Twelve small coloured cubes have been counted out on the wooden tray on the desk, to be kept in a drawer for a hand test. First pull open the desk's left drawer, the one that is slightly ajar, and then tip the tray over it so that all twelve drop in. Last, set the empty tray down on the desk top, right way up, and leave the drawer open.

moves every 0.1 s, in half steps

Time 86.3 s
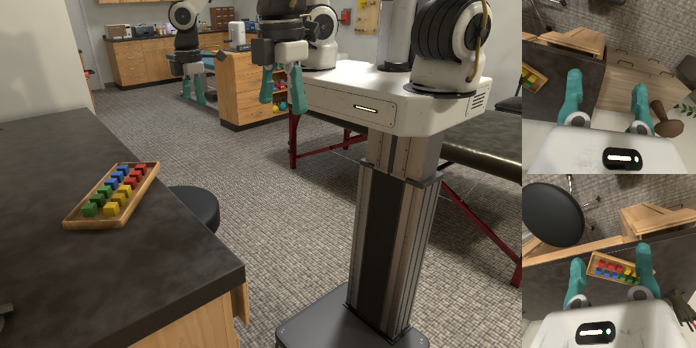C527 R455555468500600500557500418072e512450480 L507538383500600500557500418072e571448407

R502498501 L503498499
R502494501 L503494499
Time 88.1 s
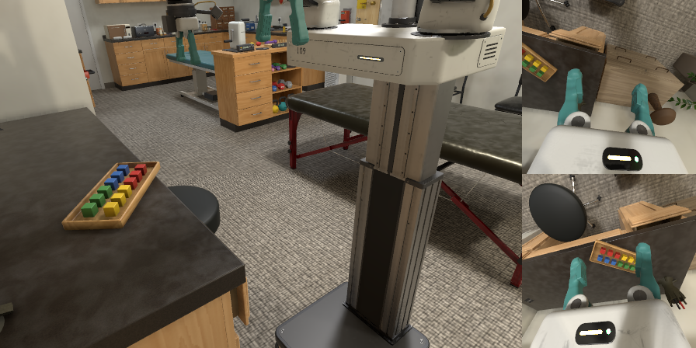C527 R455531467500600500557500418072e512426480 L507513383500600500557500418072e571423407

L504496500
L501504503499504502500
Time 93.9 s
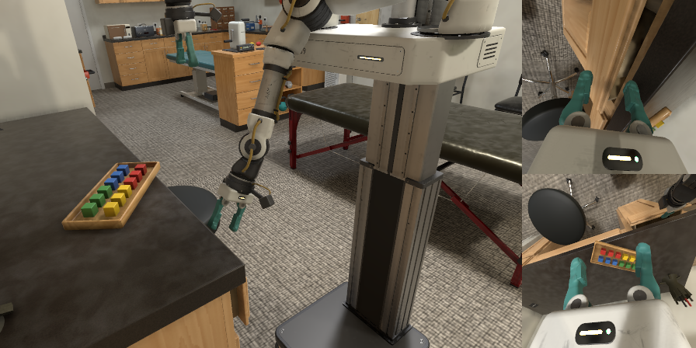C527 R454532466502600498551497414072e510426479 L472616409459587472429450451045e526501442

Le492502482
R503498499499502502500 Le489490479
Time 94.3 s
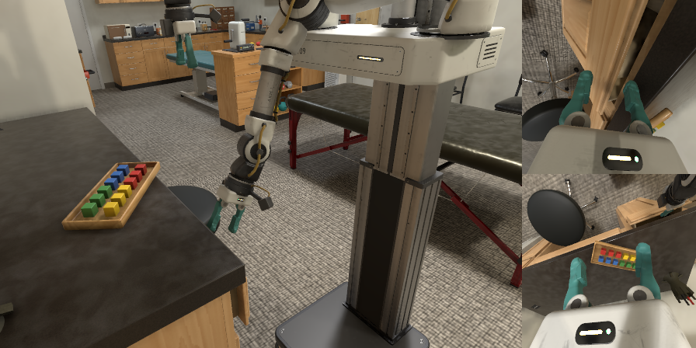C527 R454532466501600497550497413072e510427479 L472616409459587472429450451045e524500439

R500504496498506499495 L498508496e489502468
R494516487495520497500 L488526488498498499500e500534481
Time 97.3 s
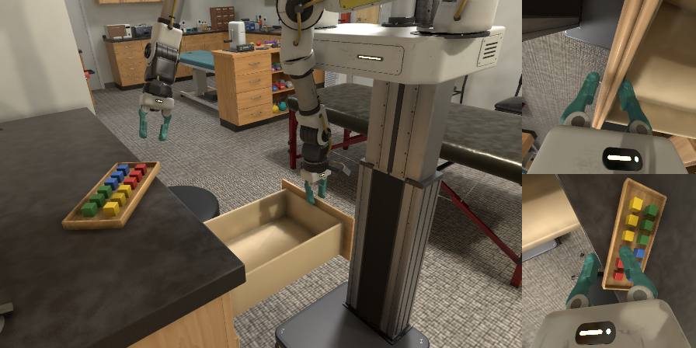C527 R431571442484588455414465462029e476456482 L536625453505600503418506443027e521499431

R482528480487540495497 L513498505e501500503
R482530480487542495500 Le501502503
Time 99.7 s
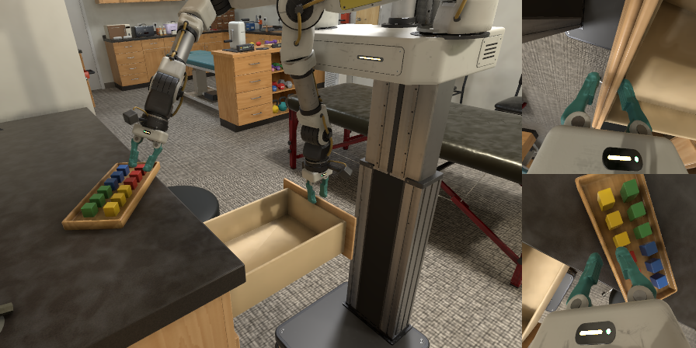C527 R423587434465584458406470518020e471493508 L536625454506600504418507443027e521499431

R496558502523500500500 L503494499
R497552501519500500500 L502474497503500495500
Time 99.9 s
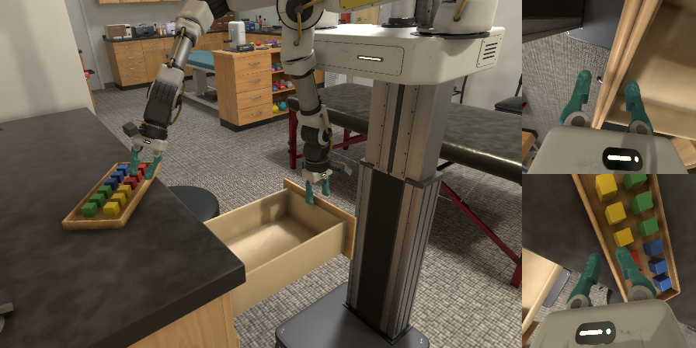C527 R422593434465587465406469516020e469495503 L536625453506600504418507443048e521499431

R499544502 L501452487507500492504
R502536501504500500500 L499444455502500497500
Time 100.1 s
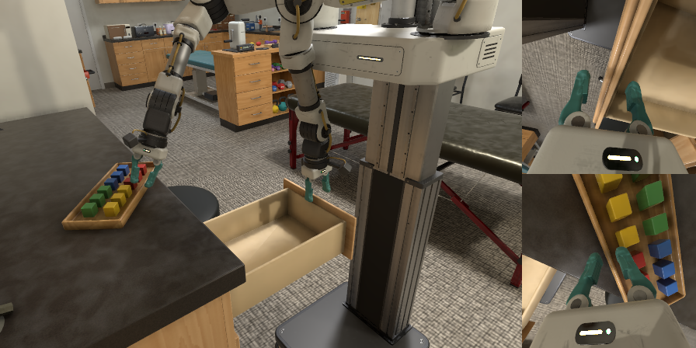C527 R422598434465588468406468514020e469498500 L536621453508599506418510443052e520495430

R502528501502500501480 L498450420496500507504
R503518499 L502456394490500513500e488468398
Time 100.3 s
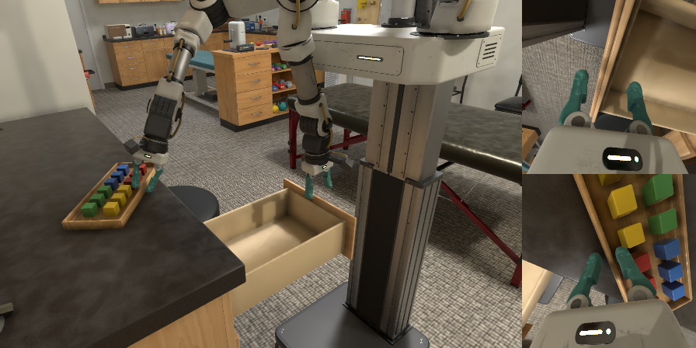C527 R421601435465588469406468514020e469500498 L536616446507600505418509443056e519490423

R500506500 L505460385488500516503e495472390
L507460381487500518500
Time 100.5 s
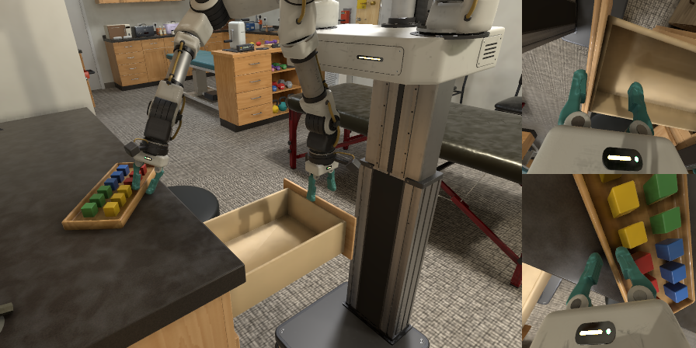C527 R421602435465588469406468514019e469501498 L536612435502600501418502443059e518487412

L513462384487500518503
R501498498 L519464386488500516500
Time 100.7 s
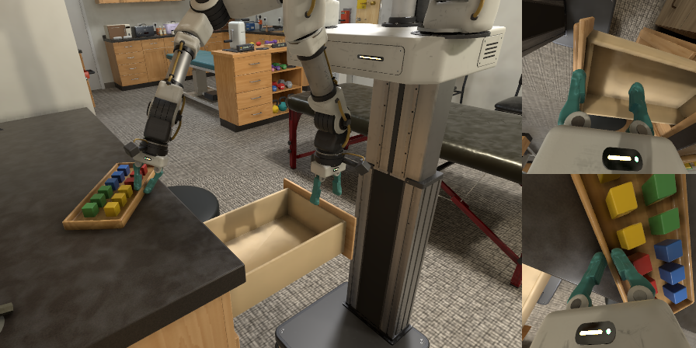C527 R421602435465588469406468514008e469501498 L536609427498600498418497443062e519484403

R500496500 L525462383487500518500
R503480499e499494509 L531462384488500516500e531476409
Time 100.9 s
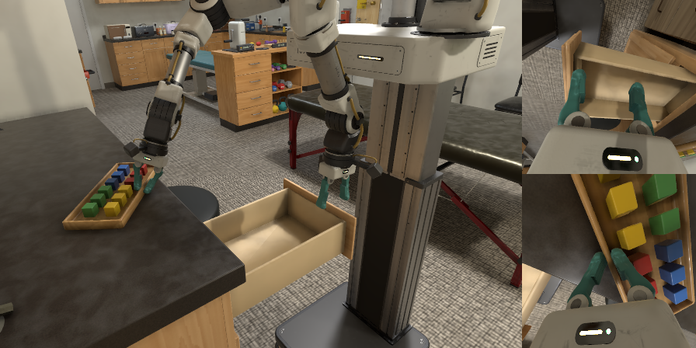C527 R421602435466589469406469514008e469501497 L539605414491599494418489444062e521482395

R503464499 L533462385488500516503
R501450498 L535464386488500516500
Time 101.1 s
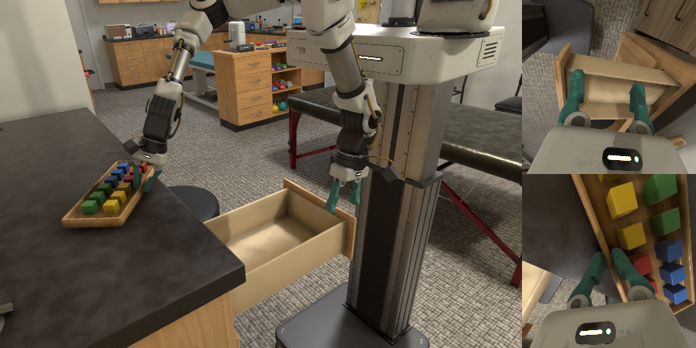C527 R421600434466589469406469514008e469499499 L541601403486599490419483444065e524479386

R502448501 L535464386487500518500
R502454501 L537464387487500518500
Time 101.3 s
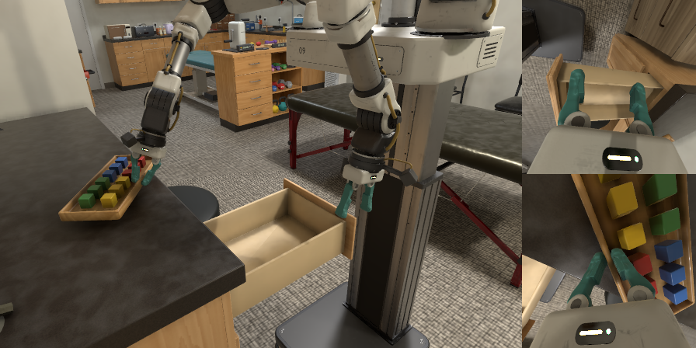C527 R421595435466589469406469514007e469495500 L544598392480597486420476445065e529476379

R503464499 L537462387488500516503e562468427
L535462386488498516500
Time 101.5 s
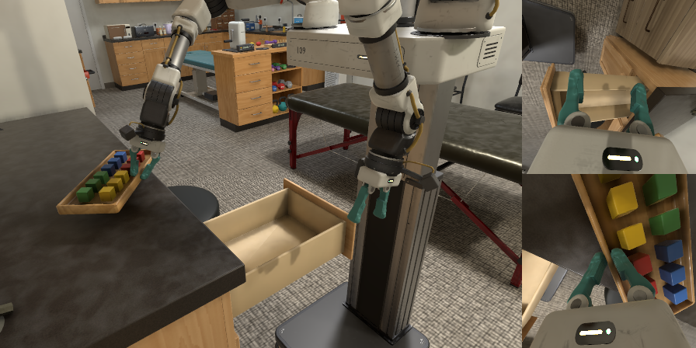C527 R421592435466589469406469514008e469493501 L548594381475595483421470446068e534474372

R503490499 L535462386490498517500
L534464388490500517500
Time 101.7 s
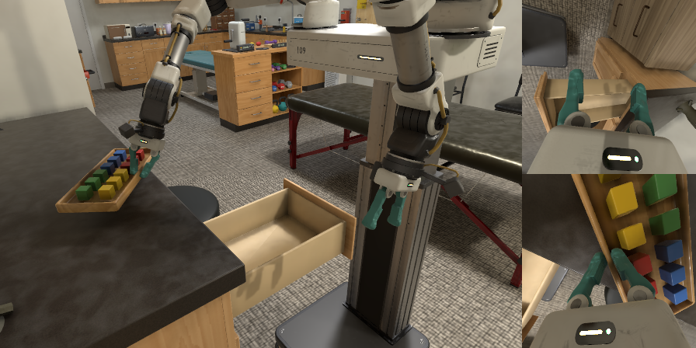C527 R421591434466589469406469514007e469492501 L550592373472594480423465447068e541470366

L535464390488500516503
R502494501501500503500 L532466403489500514500
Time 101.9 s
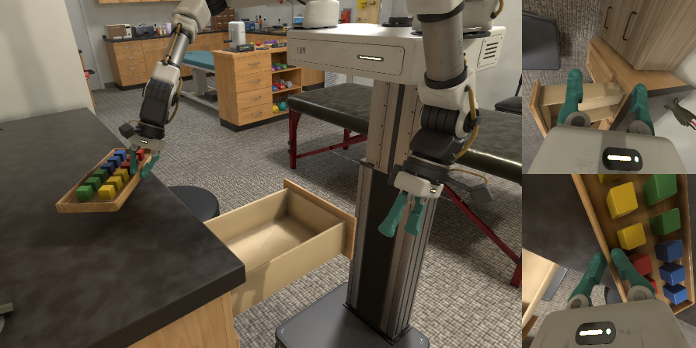C527 R421591434466589469406469514007e469492501 L554587360465591476425458448071e547467362

L528470414491500511500
L522478436492500509500e543482482
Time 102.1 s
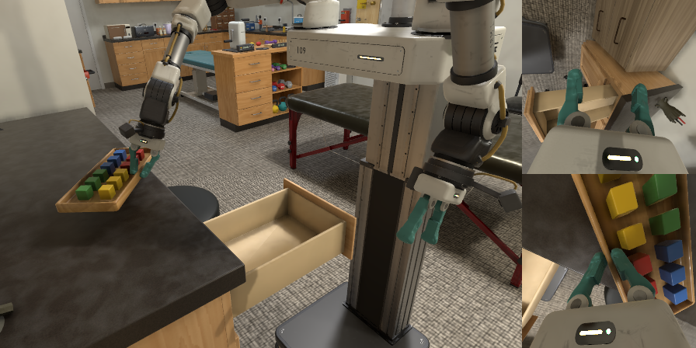C527 R421591434465589469406468514007e469492501 L556584351462588474427453450071e553464359

L515484455
L509490477497500505500
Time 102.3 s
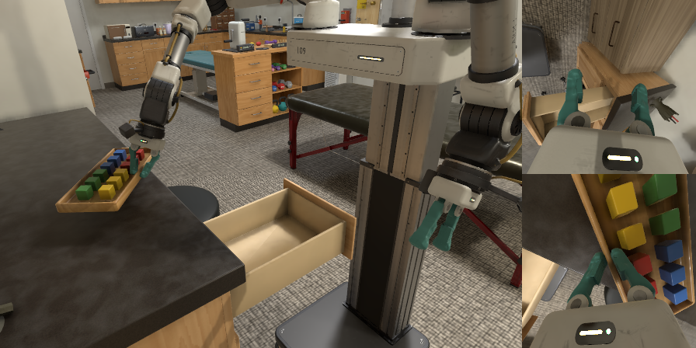C527 R421591434465589469406468514007e469492501 L558583346460587472428451451071e556463358

hold
hold
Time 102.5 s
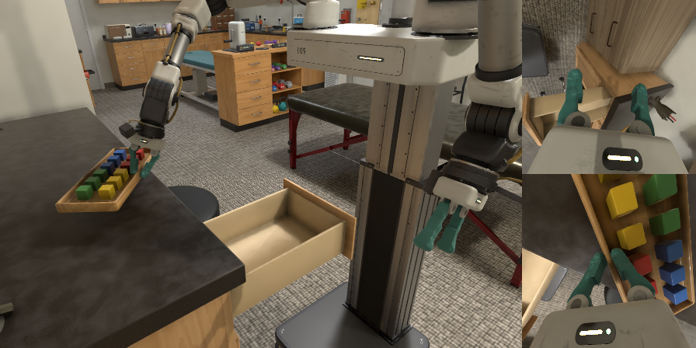C527 R421591434465589469406468514007e469492501 L558582345459587472429450451071e557462358

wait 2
R501496503
L502500501
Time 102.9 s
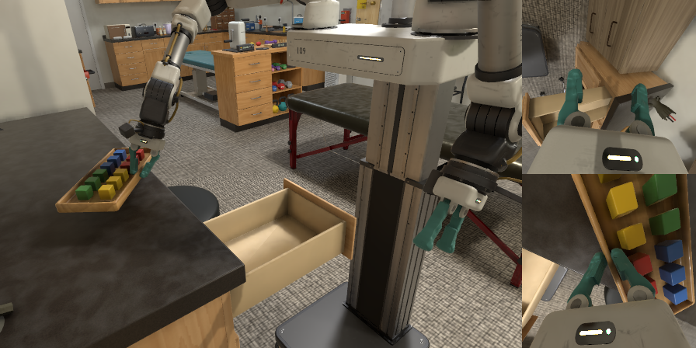C527 R421591434465589469406468514007e469492501 L558582345459586472429450451071e557463358

R500496504
hold
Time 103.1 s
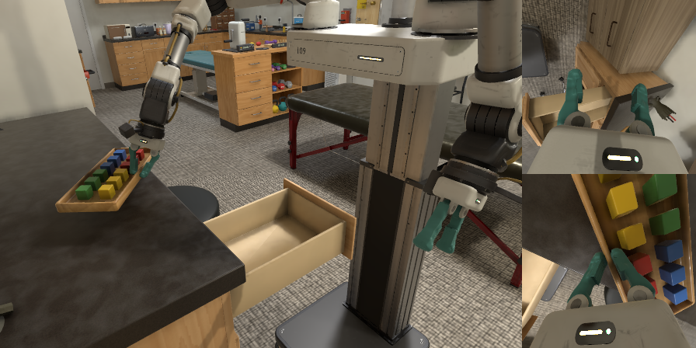C527 R421591435465589469406468514007e469492501 L558582345459586472429450451071e557463358

hold
hold
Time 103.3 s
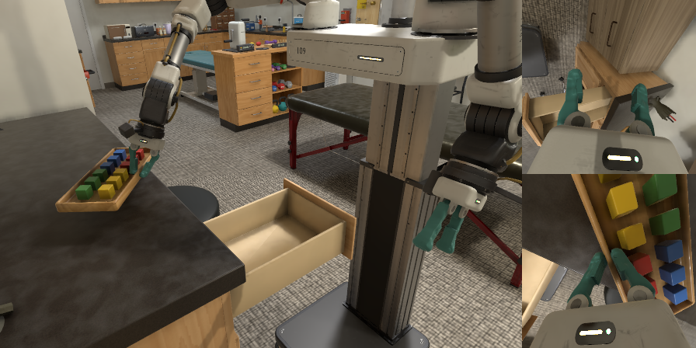C527 R421591435465589469406468514007e469492501 L558582345459586472429450451071e557463358

R529492498501502503500
R560488493502506501500
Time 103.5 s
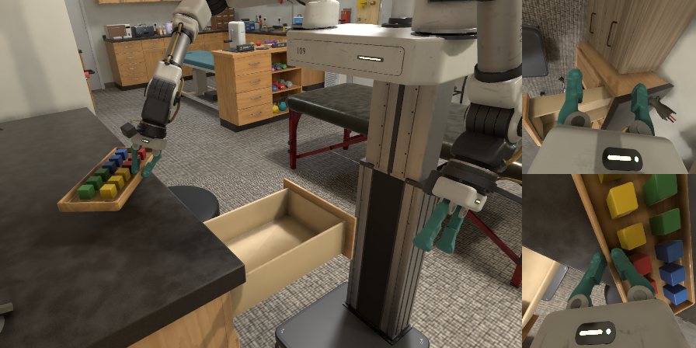C527 R424591435465589470406468515007e469492502 L558582345459586472429450451071e557463358

R592482489503510499500
R609478488504514498500
